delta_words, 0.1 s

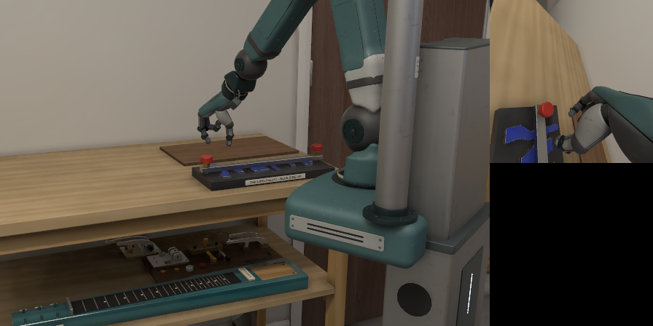R -66 349 1510, 13 96 26, -89 0 45, 27, tips 15 17 124, 16 76 126, 6 43 74. Base. Camera 454, 0 26 97, 100 -1 0

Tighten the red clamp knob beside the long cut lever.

R left 24 near 22 tipaway 3 ccw 8 tipright 1 close 1t500500500i500500500m500500499 B500500500
